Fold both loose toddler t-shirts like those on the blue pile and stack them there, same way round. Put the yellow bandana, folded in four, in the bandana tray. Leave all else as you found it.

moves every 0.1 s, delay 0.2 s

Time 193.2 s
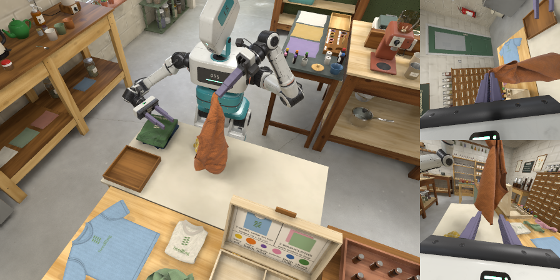C550 R449737465578516439439500421049e392766569 L506661428433547443519586548003e587695469

R500500500
hold
hold
hold
hold
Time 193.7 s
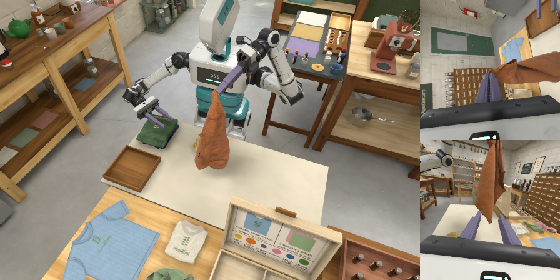C550 R449737464578514439438500421049e392766570 L505658428432545442518587547003e587693470

hold
hold
hold
hold
hold
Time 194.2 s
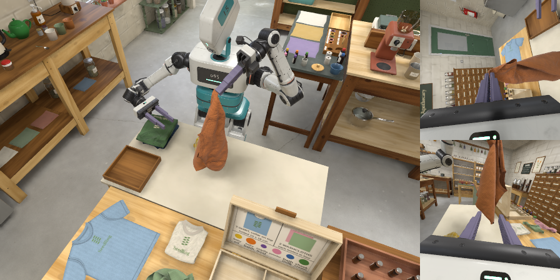C550 R449737465578514439438500421049e392766570 L505658428432545442518587547003e587693470

hold
hold
hold
hold
hold
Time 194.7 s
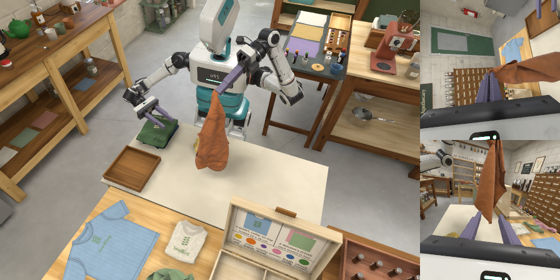C550 R449737465578514439438500421049e392766570 L506658428432545442518587547003e587693470

hold
hold
hold
hold
hold
hold
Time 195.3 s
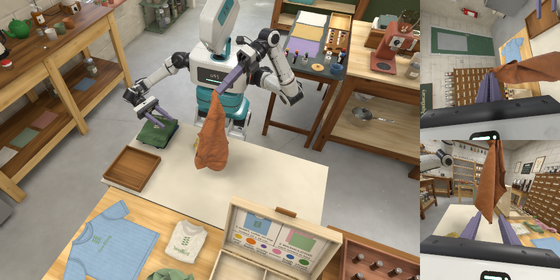C550 R449737465578514439438500421049e392766570 L506658428432545442518587547003e587693470

hold
hold
hold
hold
hold
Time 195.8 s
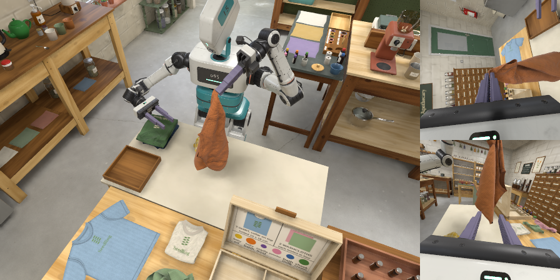C550 R449737465578514439438500421049e392766570 L506658428432545442518587547003e587693470

R501500500500500500496 L500500500503497502500
R502499500 L500500500505495504500
R503499501501501500500 L500499500508492506500
R504499500 L501499499511490508500
R504499500501501501496 L501500499512489509500
R504499500 L501500499512488509500e493498499
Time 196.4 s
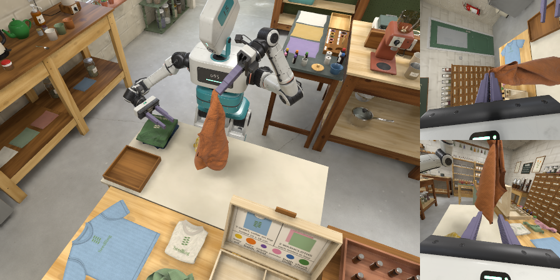C550 R450736465577515438438500422045e392766570 L506658428434546441510584554003e586693470

R504499500501501501500 L501500500511488509500
R504499500501501501500 L500500500512489508500
R504498500500502501500 L501500499512489508500
R504498500500502501500 L501500500512489509500
R505499500501501501500 L501500500511489509500
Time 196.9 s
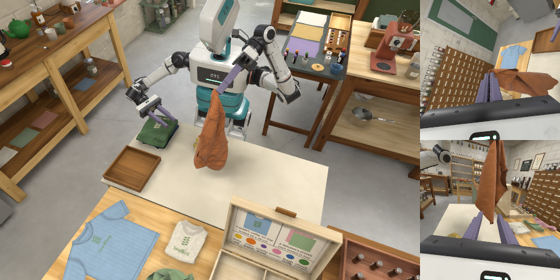C550 R452736465576517437436500423041e391764570 L506658428439549438483569571003e583691470

R505499499501501501500 L501500500511489508500
R505499499501501501500 L500500500512488508500e499491505
R504499500 L500500500512488509500
R505498500501501501500 L501499501512489509500
R505499500 L501500500512489509500e501492505
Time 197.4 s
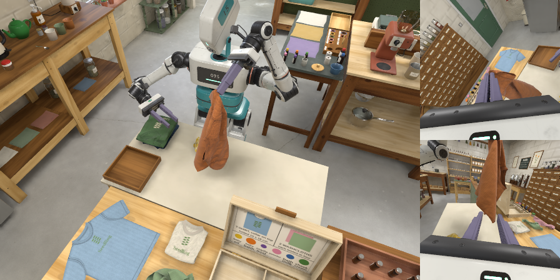C550 R454735464574519436434500424041e390763569 L506658428444553437460550577003e581687471

R505499500501502501500 L501500500511489509500e505490506
R505499500 L501499500510489510500
R505498499500502501500 L501499501510489510500
R505499499501502501500 L500501500510488510500
R506499500501502501500 L501500501510488510500e503494505
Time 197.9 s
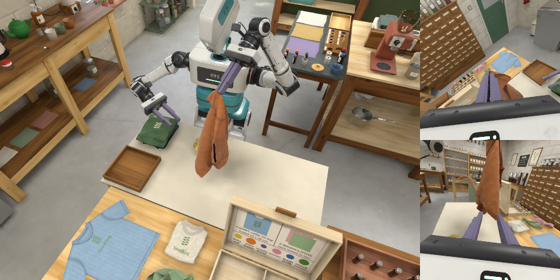C550 R457735464572521434432500426041e389761569 L507658428448558437435521573003e581683473

R506499500501502501500 L501499501510488510500
R506498500501502501500 L502499501510489511500
R505499499 L501500501510489510500
R505499498501502501500 L502500501510488510500
R506498499 L501499502510488510500e503494504
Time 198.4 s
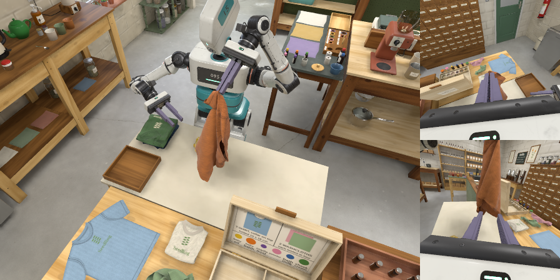C550 R461734464569524432430500429041e388760567 L507658429450560437419494558003e581681475

R507499500501502501500 L502500502510489510500e506492506
R507499500 L502500502510489510500
R506499499501502501500 L501500502510489510500
R506499499 L501500502510489510500
R505499499501501500500 L501500502508491508500
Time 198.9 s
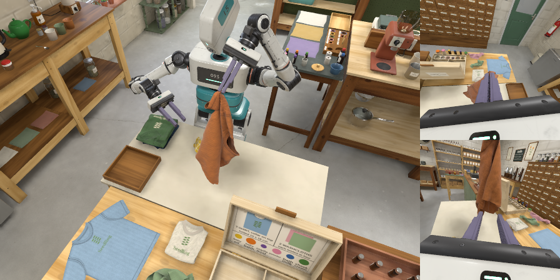C550 R464733464566526430427500431041e388758564 L508658429452562438412468536003e581678477

R504499499501501500500 L501500501506493506500
hold
hold
R500500501 L500500500500500500500
hold
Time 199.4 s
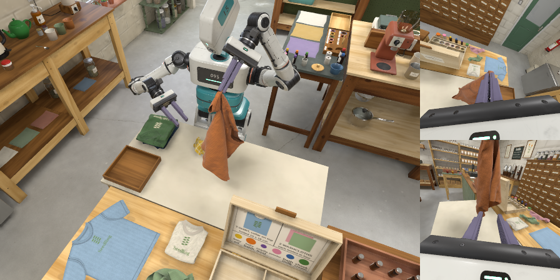C550 R466733463565528429426500433041e389758562 L509658430453564440414453518003e580678477

R500500500
hold
hold
hold
hold
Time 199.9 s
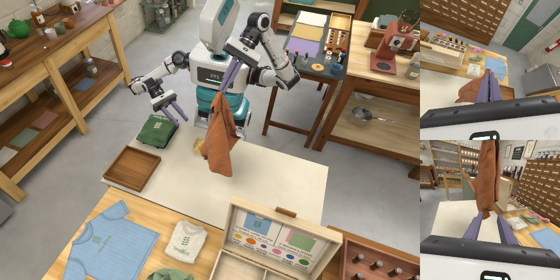C550 R466733463565528429426500433041e389758562 L508658430453564440414453518003e580678477

hold
hold
hold
hold
hold
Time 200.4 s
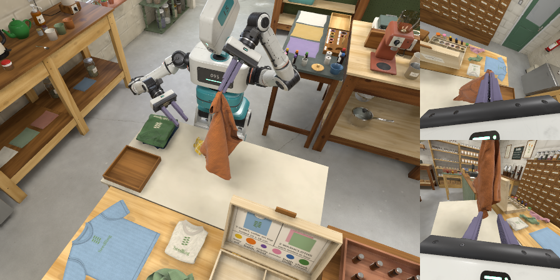C550 R466733463565528429426500433041e389758562 L508658430453564440414453518003e580678477

hold
hold
hold
hold
hold
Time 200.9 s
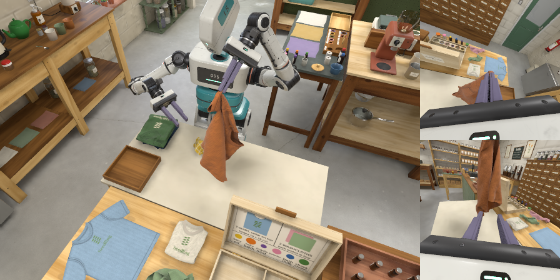C550 R466733463565528429426500433041e389758562 L508658430453564440414453518003e580678477

hold
hold
hold
hold
hold
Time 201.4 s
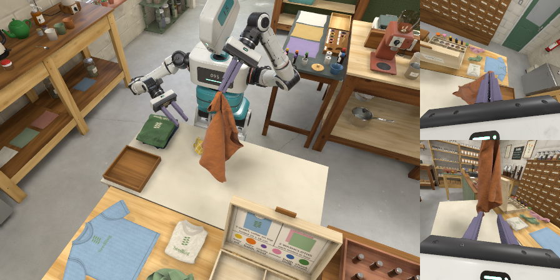C550 R466733463565528429426500433041e389758562 L508658430453564440414453518003e580678477

hold
hold
hold
hold
hold
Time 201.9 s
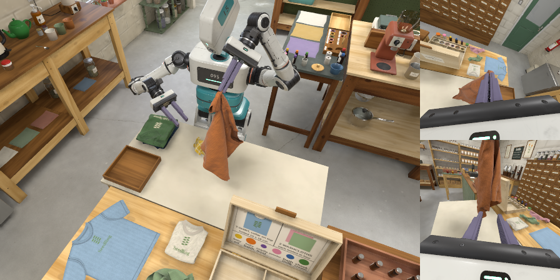C550 R466733463565528429426500433041e389758562 L508658430453564440414453518003e580678477

hold
hold
hold
hold
hold
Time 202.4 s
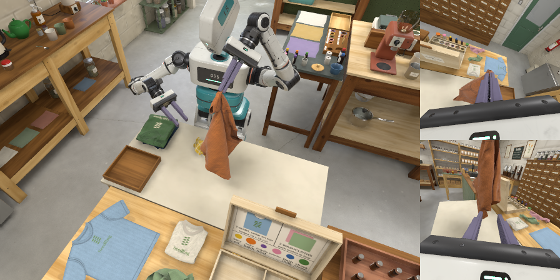C550 R466733463565528429426500433041e389758562 L508658430453564440414453518003e580678477

hold
hold
hold
hold
hold
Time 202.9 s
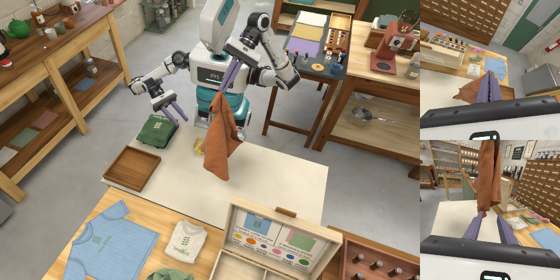C550 R466733463565528429426500433041e389758562 L508658430453564440414453518003e580678477

hold
hold
hold
hold
hold
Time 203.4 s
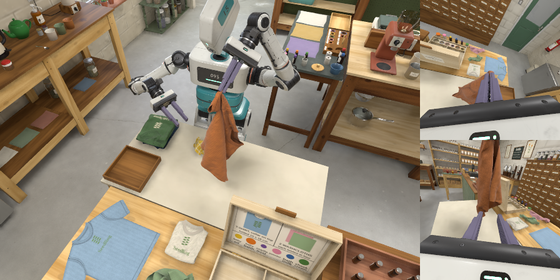C550 R466733463565528429426500433041e389758562 L508658430453564440414453518003e580678477

R501500499500501500496 L501500501502497502500
R502500498 L501500502503495503500e503495504
R504499497500502501500 L500499502505492505500
R504499496500503501500 L500499503507490506500e500493505
R505500496500503500496 L500500503508489507500
R504500495501503500500 L501500503508489507500e500493505
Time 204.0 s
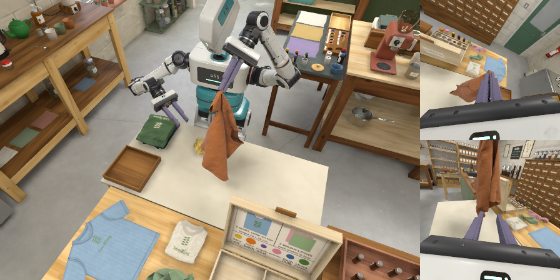C550 R467732462563528427424500435037e389758561 L509658431455565439415447506003e581677478

R505499495501503501500 L501500503508489507500e501492507
R505499496500503501500 L500500503507489507500
R505499496500503500500 L500500503507489507500
R504500495500503500500 L500500503508489507500e498493506
R504500495501503500500 L500500503508489507500
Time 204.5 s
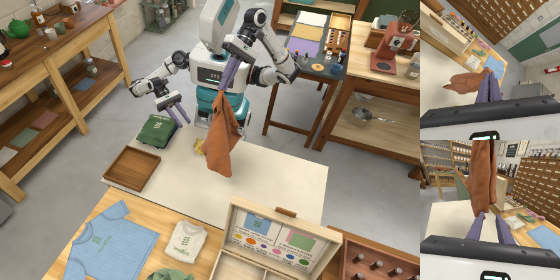C550 R470732460558529424421500439033e390758556 L509658432458568440425437481003e581673481

R505499496501503500500 L500499503507489507500e499492506
R504499496500503501500 L500500503507489507500
R504500496500503501500 L501500503508489507500
R505500496500503500500 L500500503508489506500e496494506
R505500496501503500500 L500500503507489506500
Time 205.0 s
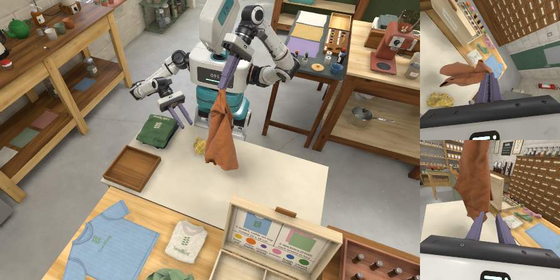C550 R472732457554530421417500444033e393758551 L509658434461571441440432457003e580670484

R504499497 L500499503506491505500e499495506
R502499497500501500500 L500500502505494504500
R501500498
L500500500500499501500
hold
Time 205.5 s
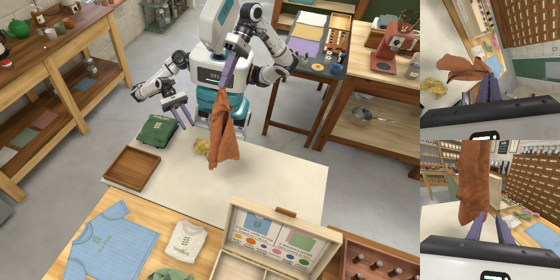C550 R474732455551531420415500447033e395758547 L509658435464574444454433441003e578667486

hold
hold
hold
hold
hold
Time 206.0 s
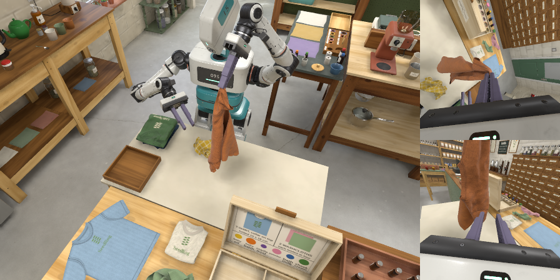C550 R474732455551531419415500447033e395759547 L509658435464574444455433441003e578667486

hold
hold
hold
hold
hold
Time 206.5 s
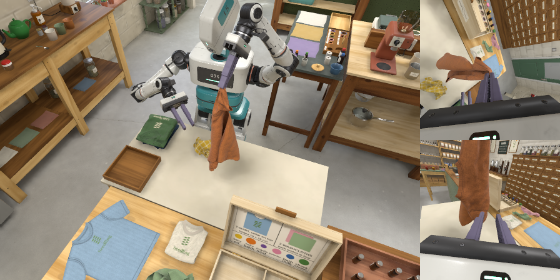C550 R474732455551531419415500447033e395759547 L509658435464574444455433441003e578667486

hold
hold
hold
hold
hold
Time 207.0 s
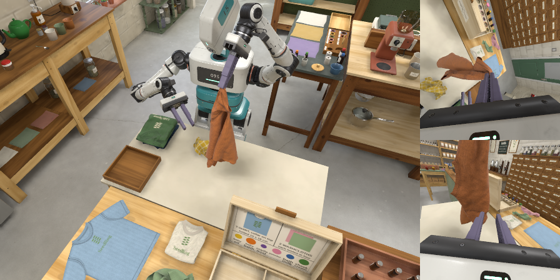C550 R474732455551531419415500447033e395759547 L509658435464574444455433441003e578667486

hold
hold
hold
hold
hold
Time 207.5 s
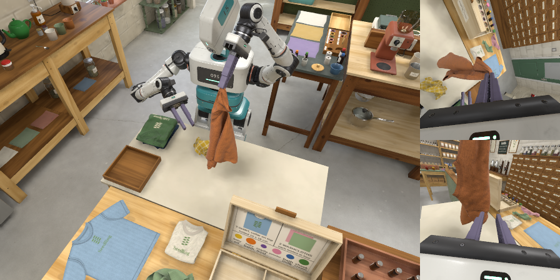C550 R474732455551531419415500447033e395759547 L509658435464574444455433441003e578667486

hold
hold
hold
hold
hold
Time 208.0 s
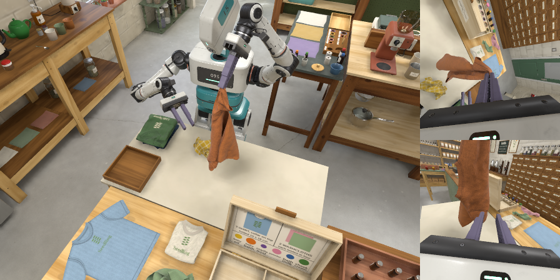C550 R474732455551531419415500447033e395759547 L509658435464574444455433441003e578667486

hold
R500501495500497500496
R499500489500493500500
R499500483499489500500
R500500478499486499500
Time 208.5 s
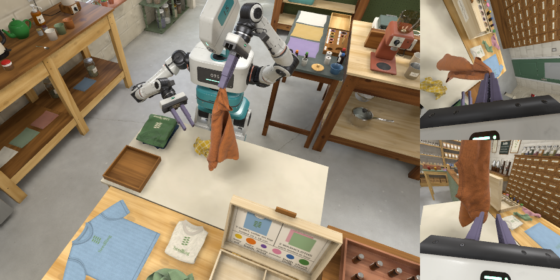C550 R475732455552531420416500445033e395759547 L509658435464574444455433441003e578667486

R502499476499485499500
R503499476498485499500
R505499475498484498500
R508499473498484498500
R512499472498485499500
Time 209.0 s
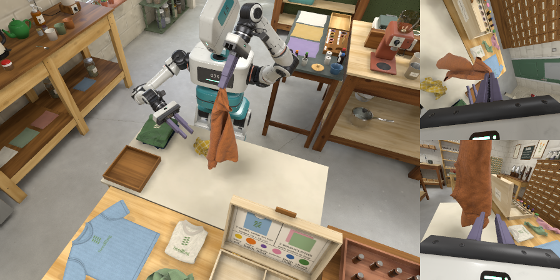C550 R475732442573528438435500424029e398757540 L509658435464574443455433441003e578667486

R515500473499486499500
R513500478499489499500
R510500484499492499500
R505500491
hold
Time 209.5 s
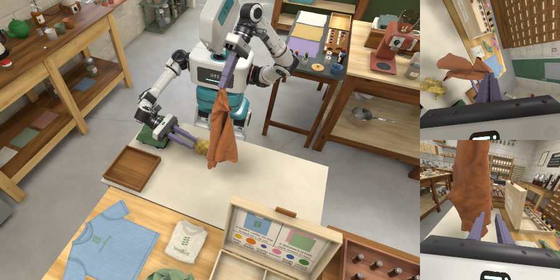C550 R482731428588524459458500409029e412752522 L509658435464574444455433441003e578667486

hold
hold
hold
hold
hold
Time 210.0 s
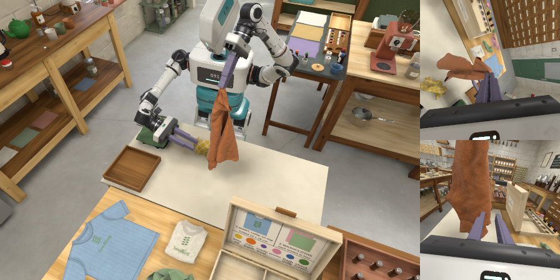C550 R483731427589524460459500409029e414750519 L509658435464574444455433441003e578667486

hold
hold
L500499500500502500500
R499501500 L500499500500504500500
L500500500500506500500
R498501499 L500500500500508500500
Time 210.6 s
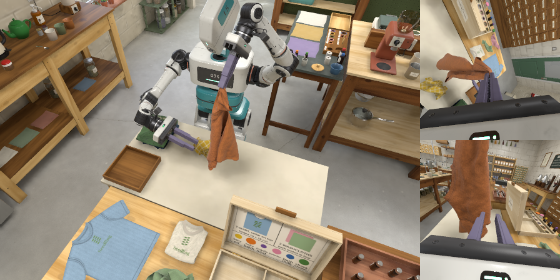C550 R483731427589524460459500409029e414750520 L509658435463574444454433442003e578667486

R498501499 L500500500500508500500
R499501500500501500500 L500500500500508500500
R499501500 L500500500500509500500
R498501500 L500500500500509500500
R498501500 L500500500500508500500
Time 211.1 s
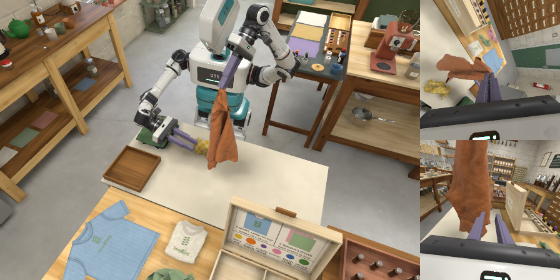C550 R482732427588524459458500409029e414750520 L509658435455574450446433449003e580669484

R498501500500501500500 L500500500500508500500
R499501499 L500500500500509500500
R499501499 L500500500500509500500
R499501500 L500500500500508500500
R498501500500501500500 L500500501500508500500
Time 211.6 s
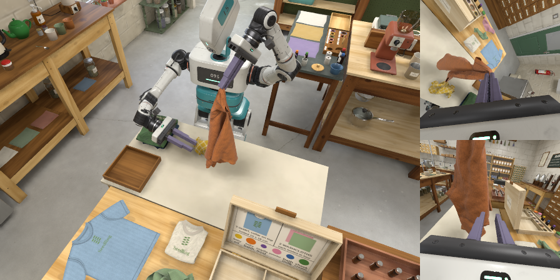C550 R481732426588524458457500410029e413751521 L509658435448574458439433458003e581670483

L500500501500509500500
R499501500 L500500500500508500500
L500500500500507500500
R499500500 L500500500500505500500
hold
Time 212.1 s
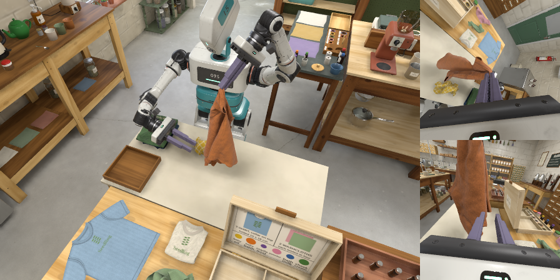C550 R481733426587524458456500410029e413751521 L509658435442574467433433468003e580671482

hold
hold
hold
hold
hold
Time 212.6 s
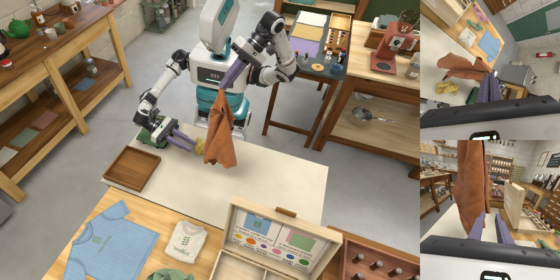C550 R480733426587524458456500410029e413751521 L509658435441574469431433471003e580672482

hold
R501501498498499500500
R503503496496498500500
R505504494494497501500
R506505492492496501500
R507505491491495501500
R508505492491495501500
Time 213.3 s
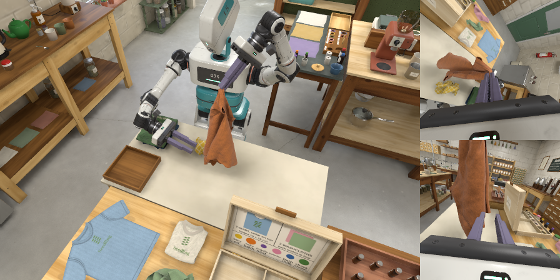C550 R482734425588522459459495409029e415752520 L509658435441574469432433471003e580672482

R509503493491495501500
R510503494492496501500
R511503494495498500500
R511503494
R511502496
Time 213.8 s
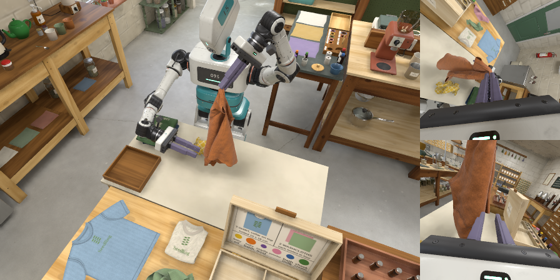C550 R486736421592517464468479408029e422751515 L509658435441574469432433471003e580672482

R511502499
R508502502
R504501504
R501500503
hold
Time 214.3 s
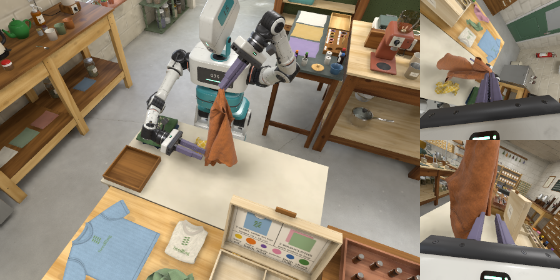C550 R492737419592516464468478408029e425752514 L509658435441574469432433471003e580672482

hold
hold
hold
hold
hold
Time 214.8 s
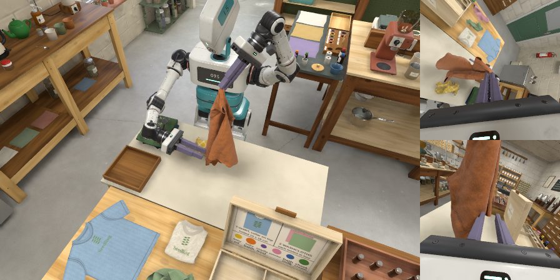C550 R492738420592516464468478408029e424752515 L509658435441574469432433471003e580672482

hold
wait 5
R501500498
R502501496
R505501495
R508501495
